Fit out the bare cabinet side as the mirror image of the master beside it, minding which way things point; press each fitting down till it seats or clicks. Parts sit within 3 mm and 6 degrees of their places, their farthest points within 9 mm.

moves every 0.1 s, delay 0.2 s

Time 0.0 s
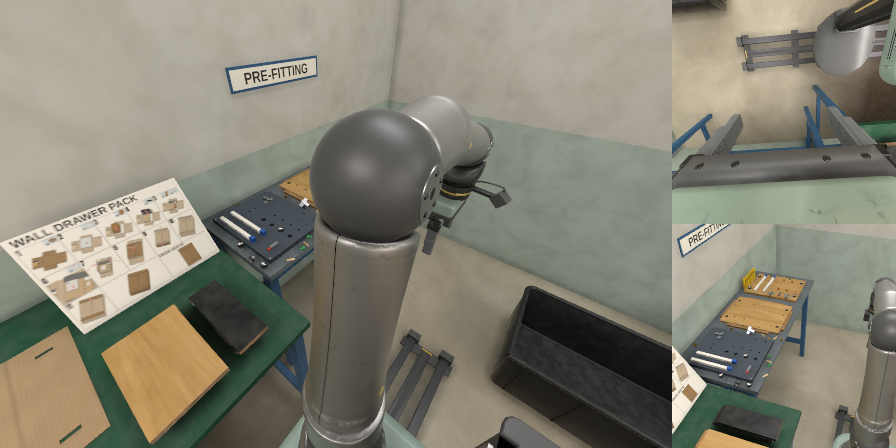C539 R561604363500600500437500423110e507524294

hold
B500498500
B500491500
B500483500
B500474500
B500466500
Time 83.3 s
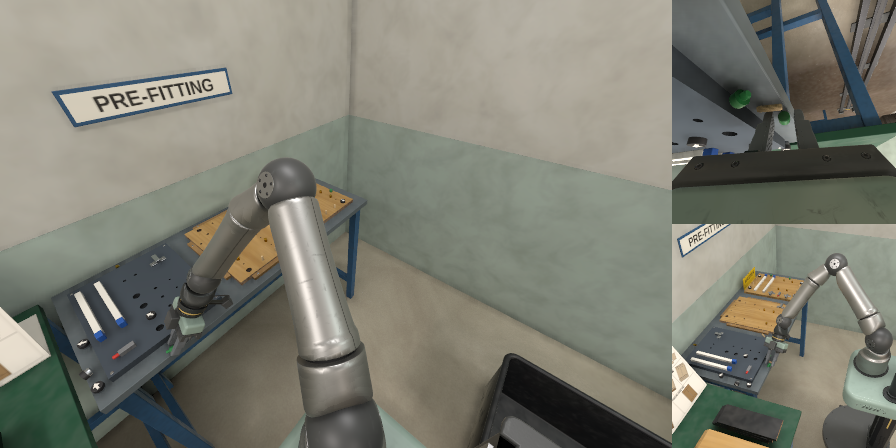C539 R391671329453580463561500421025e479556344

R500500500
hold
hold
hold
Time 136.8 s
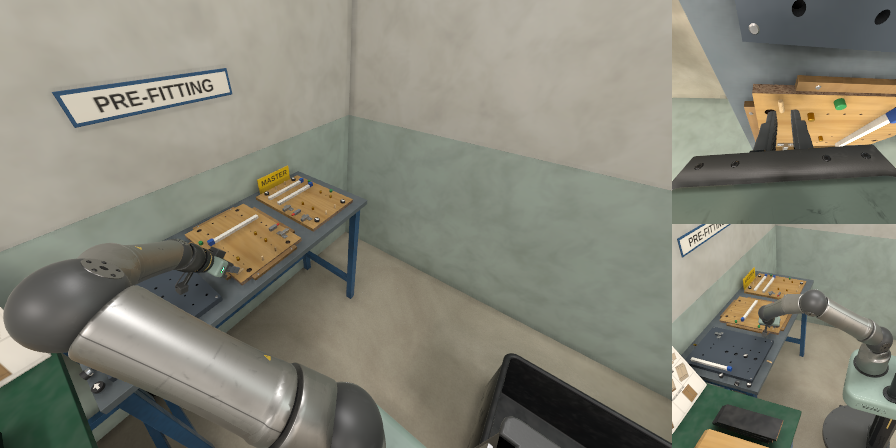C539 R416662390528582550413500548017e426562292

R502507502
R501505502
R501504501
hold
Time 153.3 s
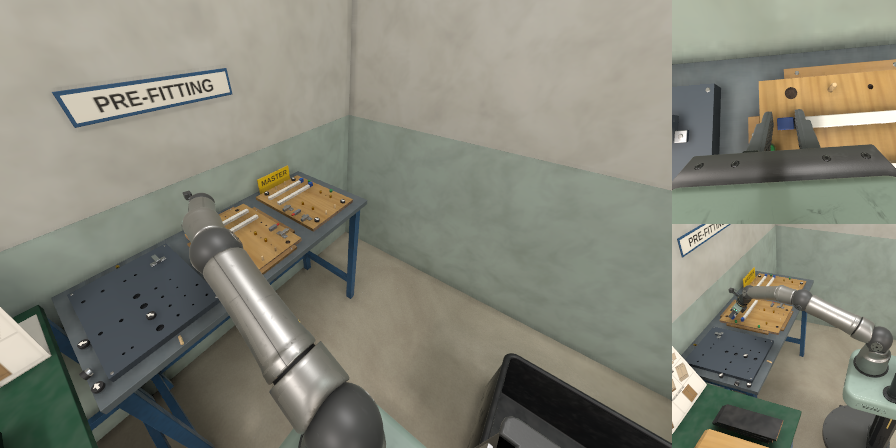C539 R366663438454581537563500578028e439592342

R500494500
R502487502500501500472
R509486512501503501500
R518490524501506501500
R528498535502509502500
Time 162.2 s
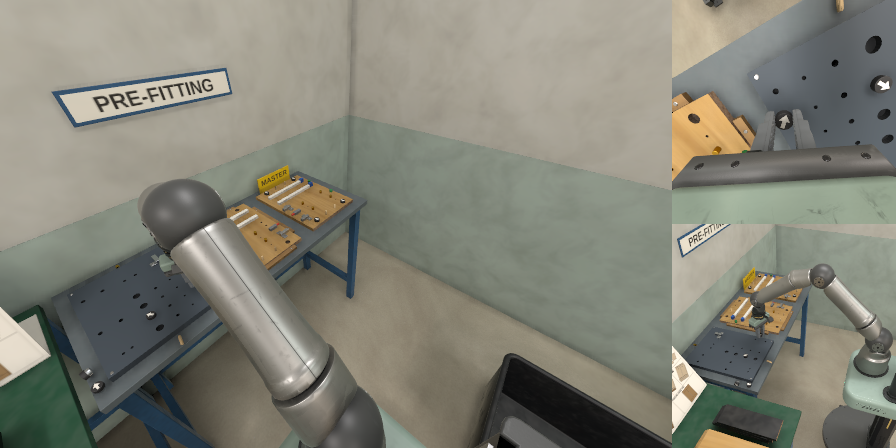C539 R398659376500600500419500441022e451551321

R544503530500474500500
R542504529500474500500
R539505526500476500500
R530506520500481500500
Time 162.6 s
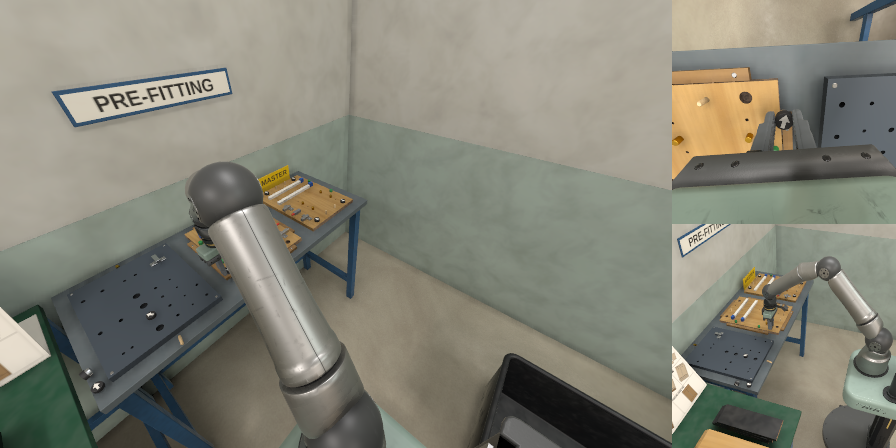C539 R417660389500600500448500414022e463550330

R520506513500488500500
R510505507501494499500
R503504503
R500502500500499500500
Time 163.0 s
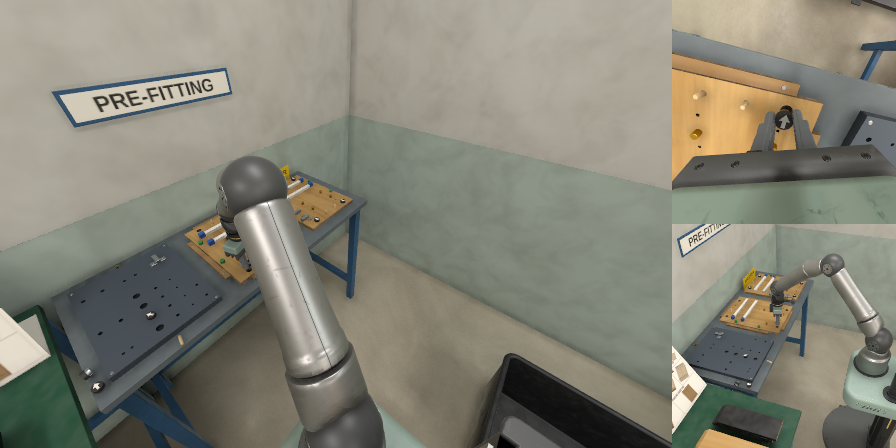C539 R427663395500600500467500406022e468551335

hold
hold
hold
R497502497
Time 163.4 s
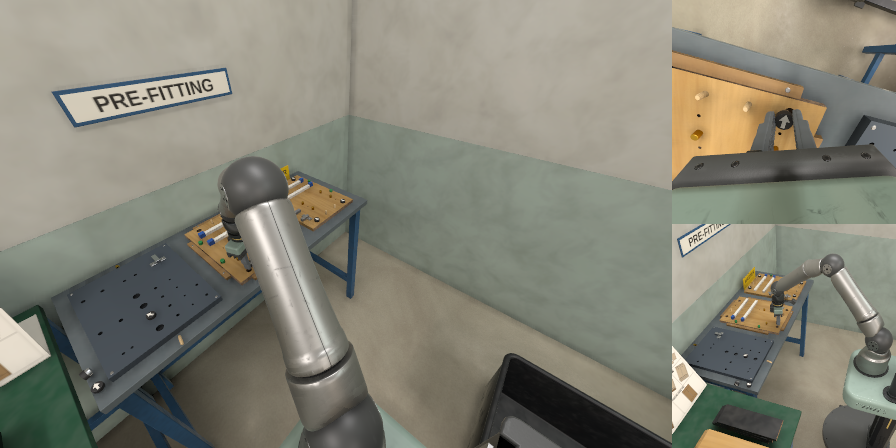C539 R427663396500600500468500405022e468551335

R494504495
R495505496
R498504499
R500503500
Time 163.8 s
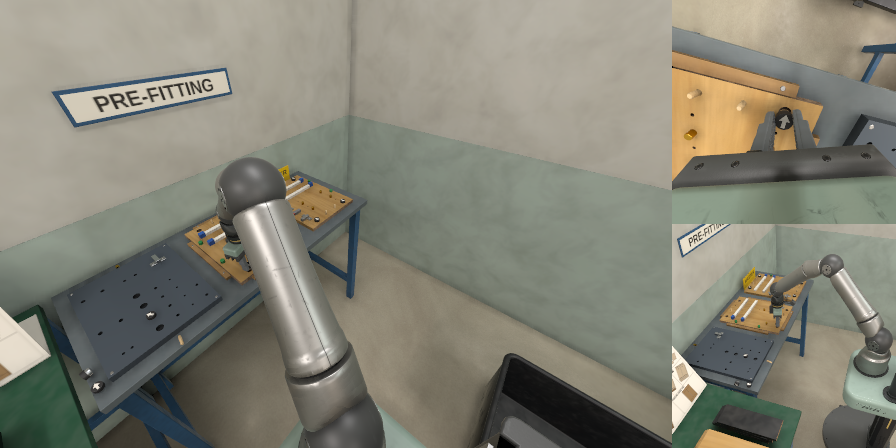C539 R426665394500600500468500405022e467552335

R500503500
R500503500
R500503500
R501503500
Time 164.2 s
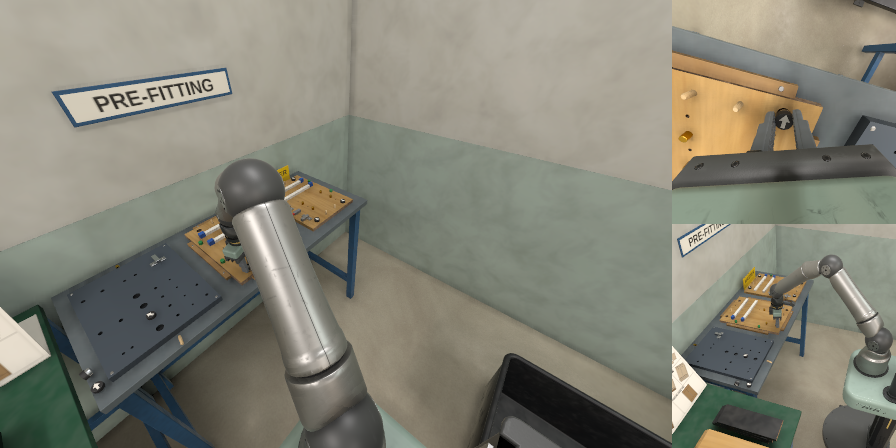C539 R425666394500600500468500405022e467552335

R501503500
hold
hold
R500506499
R500511499499500500500
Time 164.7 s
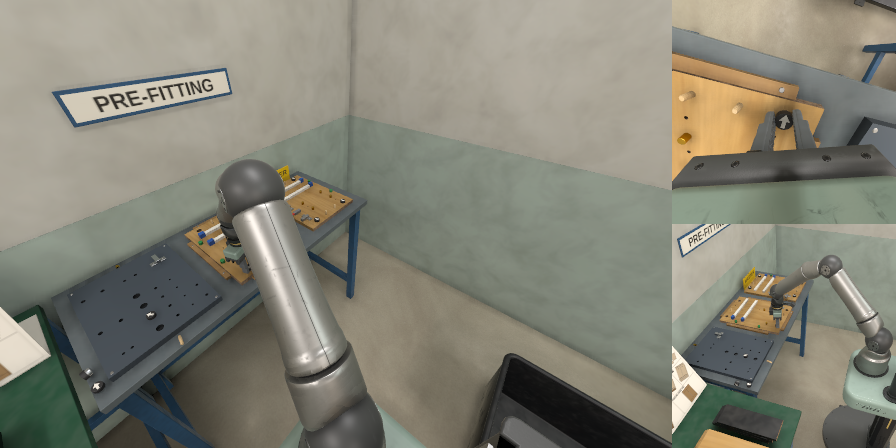C539 R426667394500600500468500405022e467553336

R501513498
R501514498
R501513498
hold
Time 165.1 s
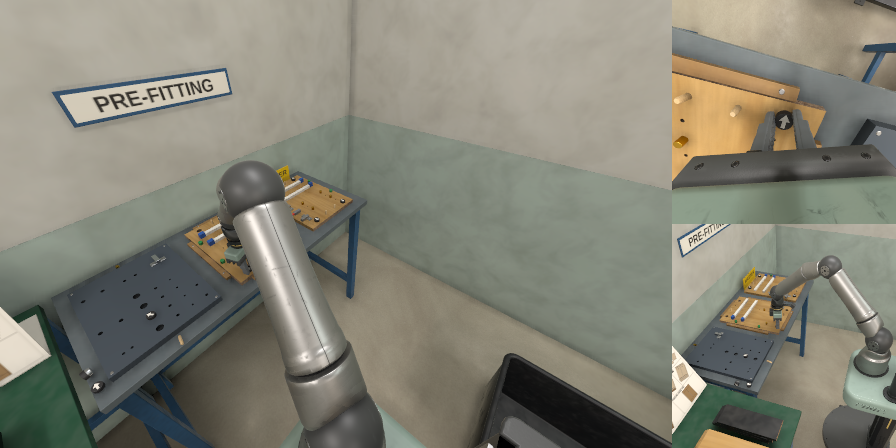C539 R425668395500600500467500405022e466554337

hold
R500507499
R500502499500500500500
R500500500
R500499500500500500510
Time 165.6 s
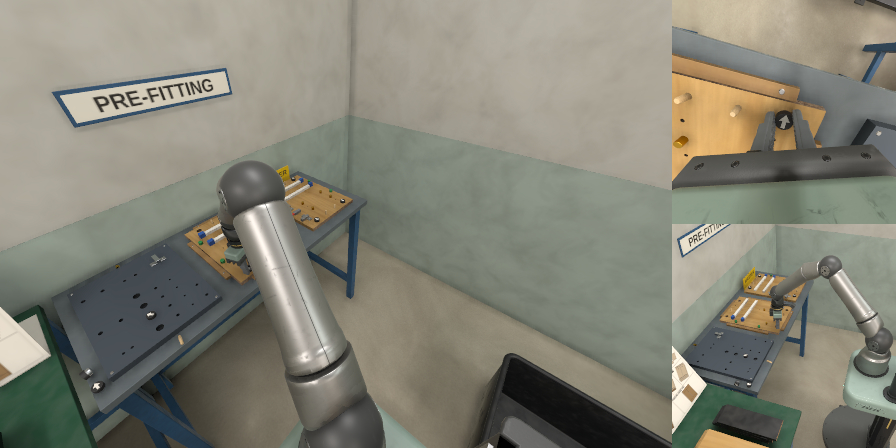C539 R426668394500600500467500405022e467553336

R499499500500500500508
R499498500
R500492500
R499485498
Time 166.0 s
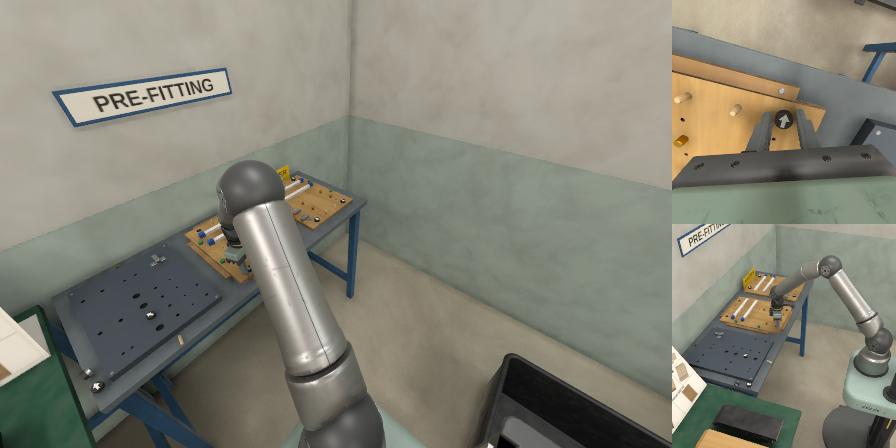C539 R425668394500600500467500405030e467553336

R490484487500505500500
R480486473499511500503
R471490460499516500500
R465494453499519499500
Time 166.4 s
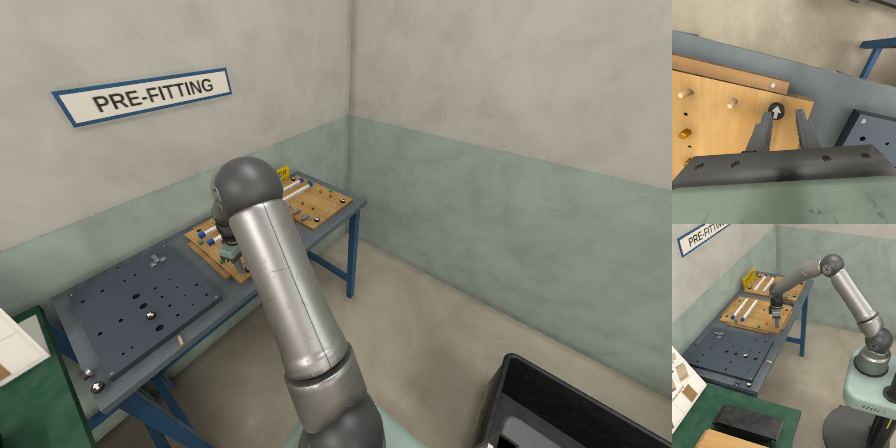C539 R421662388499600500460499408033e466549331

R462497450498520499500
R462498449498520500500
R462499449498520500500
R462500449498520499500
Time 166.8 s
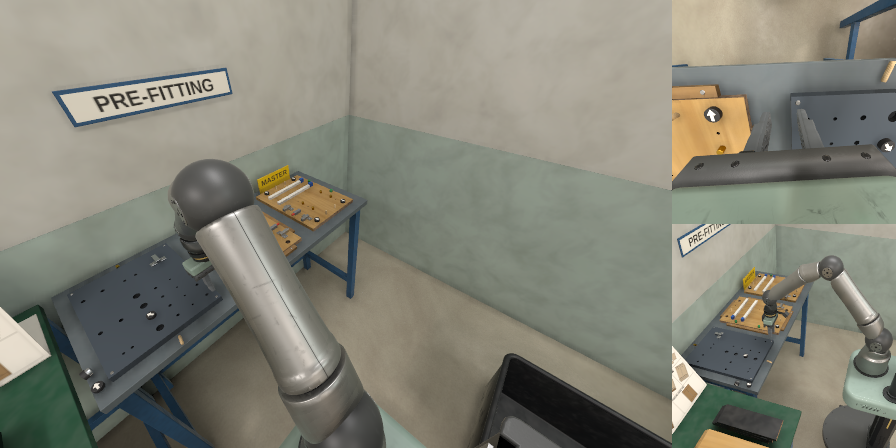C539 R405660367500600498435498424033e457546319

R462500450498520499500
R462500450499520499500
R462501449499521499500
R463502449498521499500
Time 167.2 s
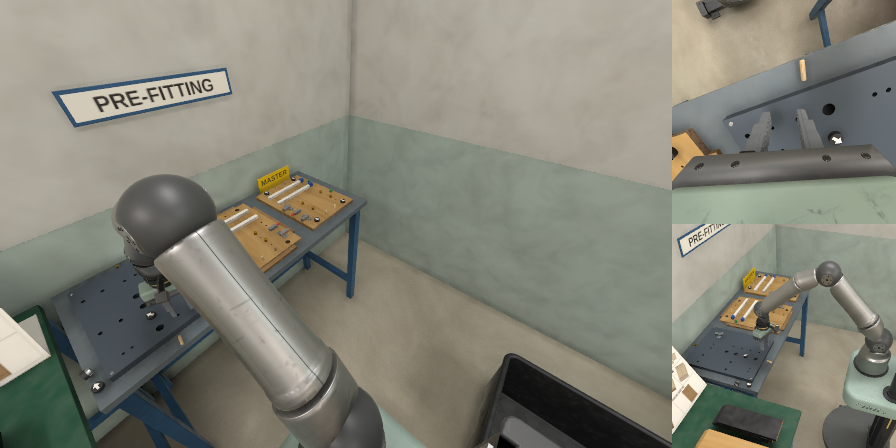C539 R390660347500600496417497444033e450546310

R462502449498520499500
R462503450498520499500
R463504451498520499500
R467505454499518499500
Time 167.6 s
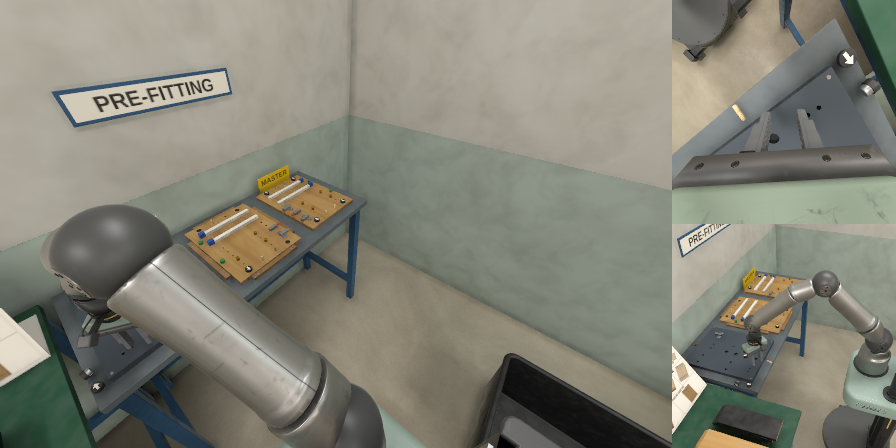C539 R373660325500600493404498473033e441548299

R474506465499514499500
R483507477499509499500
R492506490499504500500
R497504497500502501500
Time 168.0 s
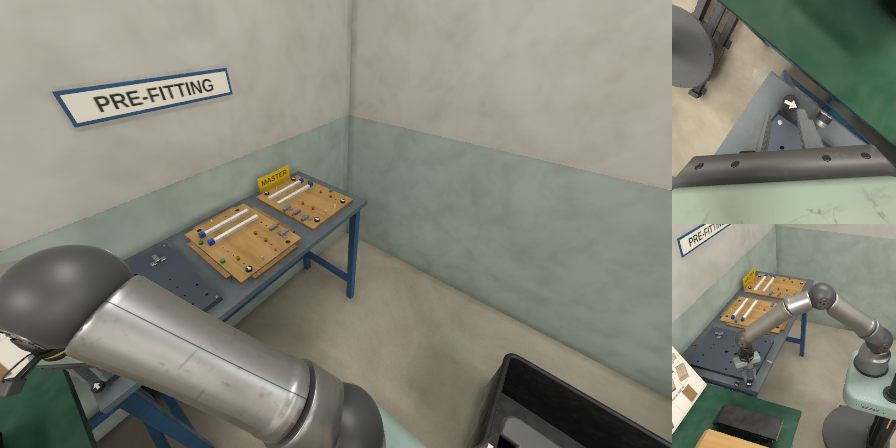C539 R360663307501600491400500497033e432554289

hold
R500501500
hold
hold
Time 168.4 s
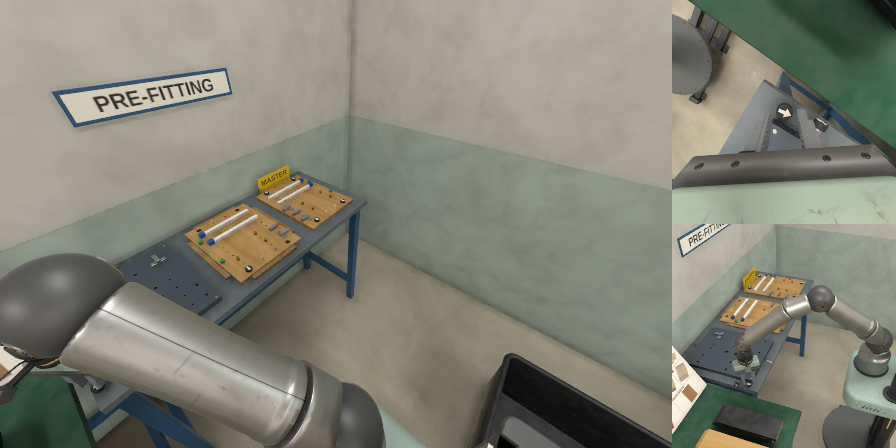C539 R359664306500600491400500500033e431555287

R500504500
R500508500
R500510499
R499509499
R499507499
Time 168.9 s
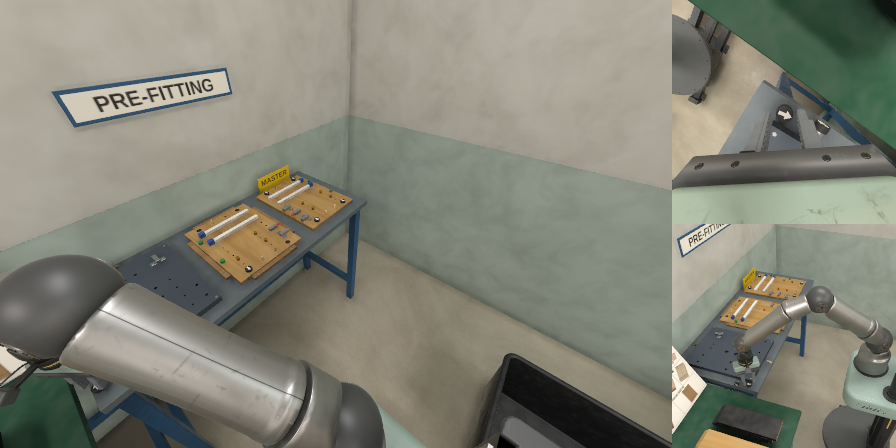C539 R359667306500600491400500500033e430556288

R500505500
R500504500
hold
R500501500
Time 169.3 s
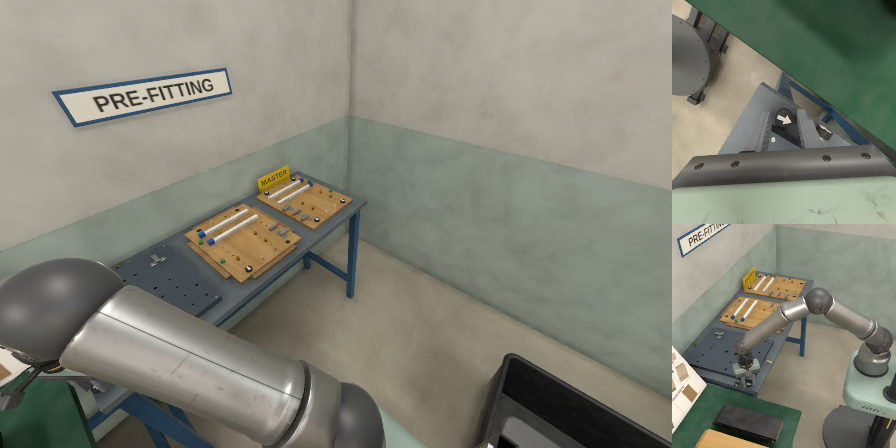C539 R359669305500600491400500500033e429558288

R500500500500500500467
hold
hold
hold
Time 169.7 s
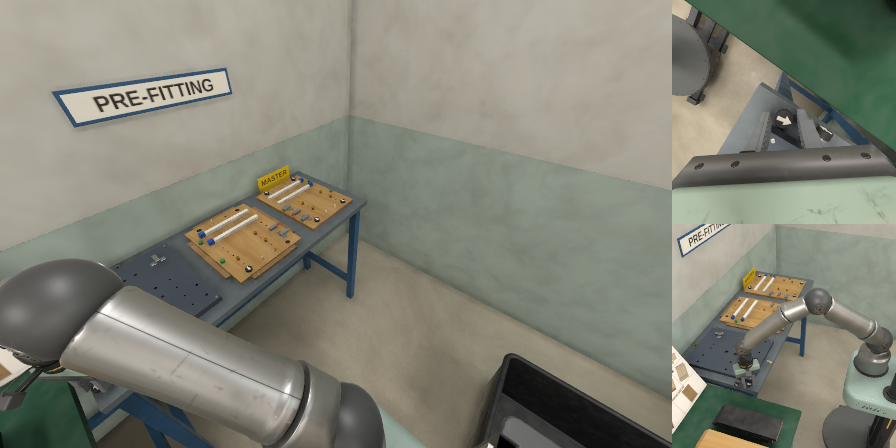C539 R359670305500600491400500500022e428558288

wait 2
R500492500
R502483502500499500500
R508477510500493500500
R515477521501486501500
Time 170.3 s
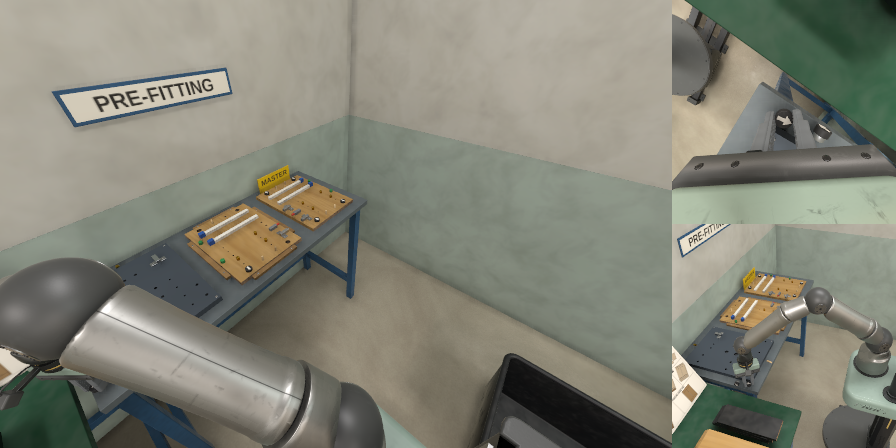C539 R359667305500600491400500499022e429558288

R524482531501479501500
R529487538501473502500
R532492543501470502500
R532494543502470501500
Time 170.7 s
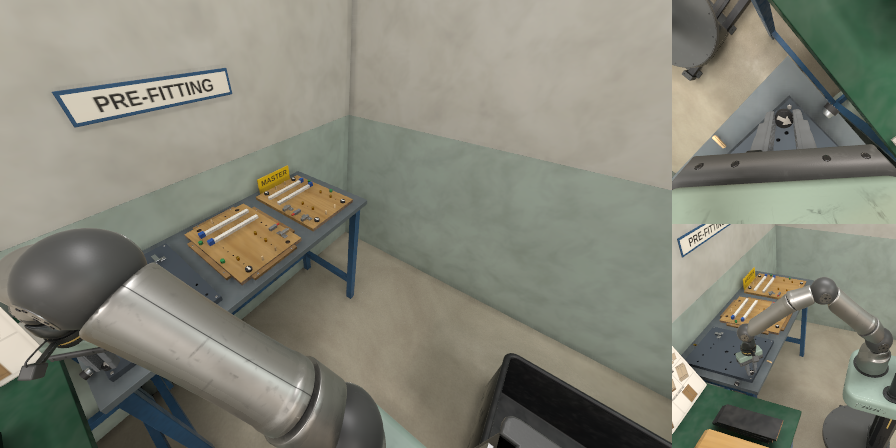C539 R367659316500600493403498474022e436551292

R532495542502470501500
R532496542502469501500
R532497543502469501500
R532498543502470501500
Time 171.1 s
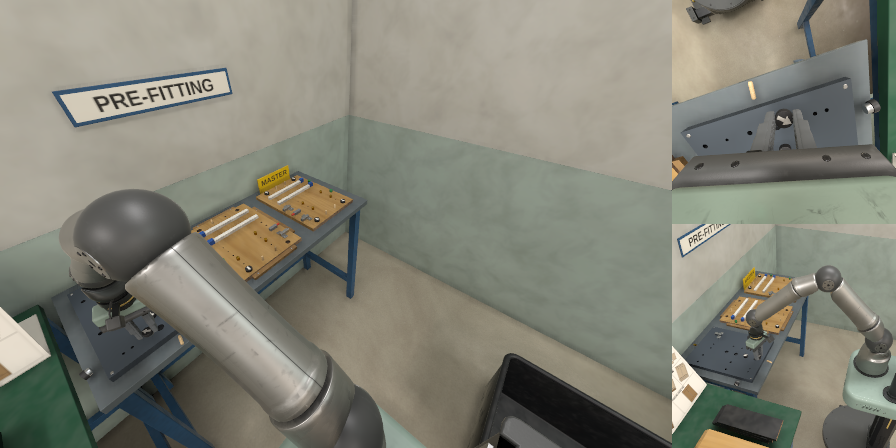C539 R381656335500600495425497434022e445546302

R532497543502470500500
R532497543502470500500
R532499542501470500500
R532499543501470500500
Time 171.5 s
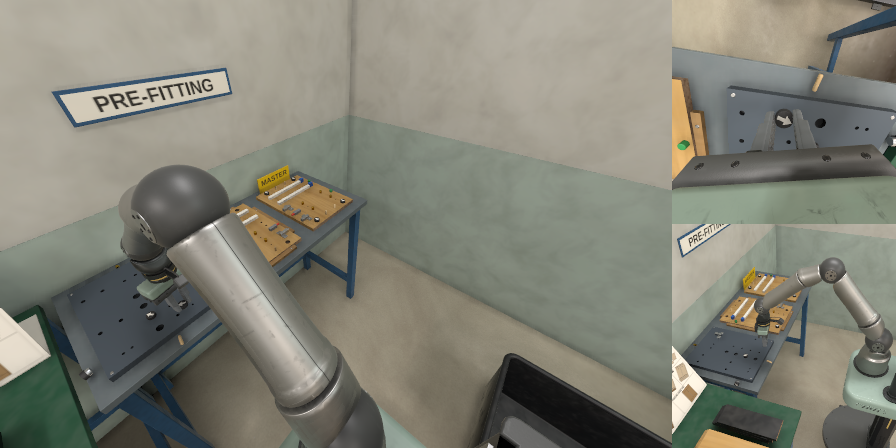C539 R397655356501600499468499405022e457543314

R532499543502469500500
R532500542502469500500
R532501542502470499500
R532501543502470499500
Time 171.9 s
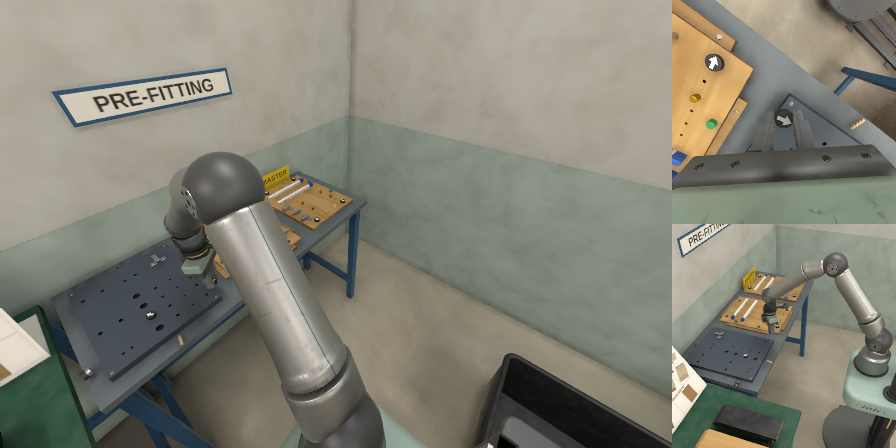C539 R411654375501600501514501401022e466544324

R532501543502469499500
R533501543501469499500
R532501543501470499500
R532502542502470499500
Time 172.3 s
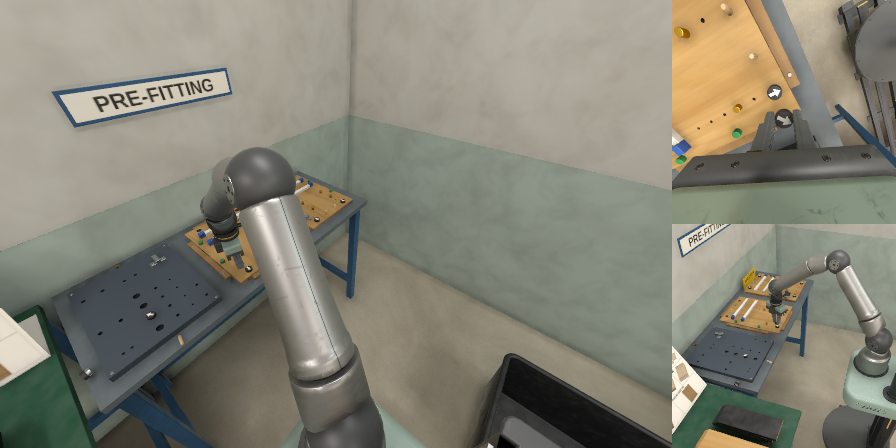C539 R426655394501600504557502418022e475547334

R532503542502469498500
R532505543502469498500
R531507542502470498500
R529508539502472498500
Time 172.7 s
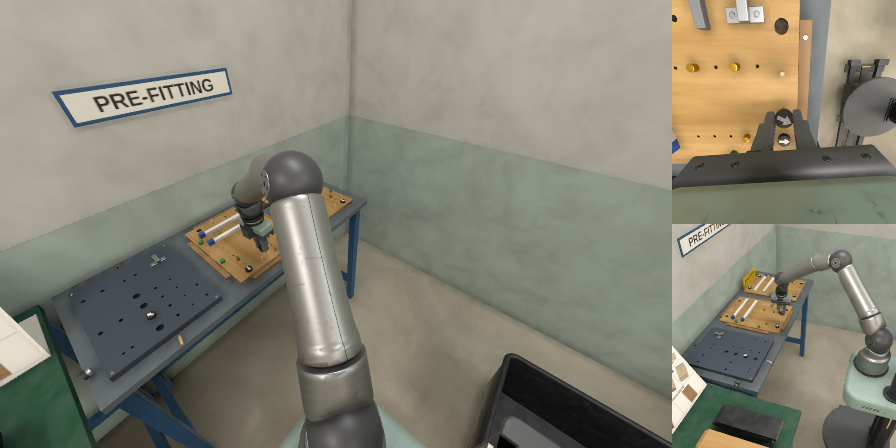C539 R438656410501600506585502447022e482552341

R522511529501479498500
R514513518501487499500
R506509509501494499500
R502505503
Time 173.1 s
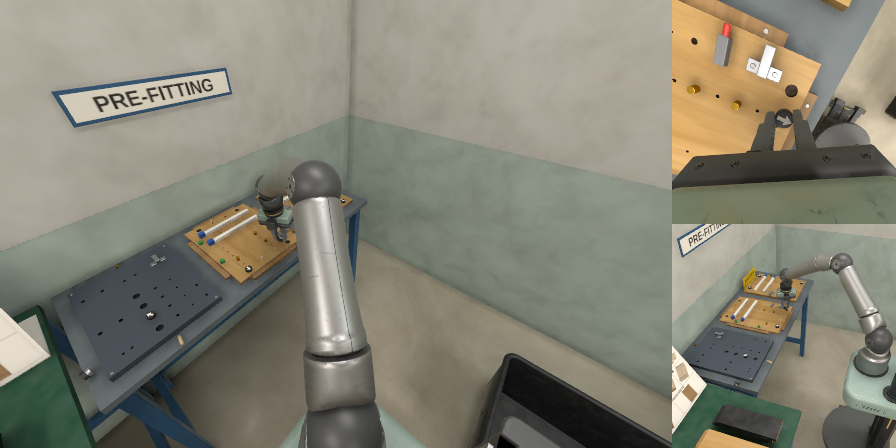C539 R449660424501600508598500481022e490560350

hold
hold
hold
R502502503499500501500
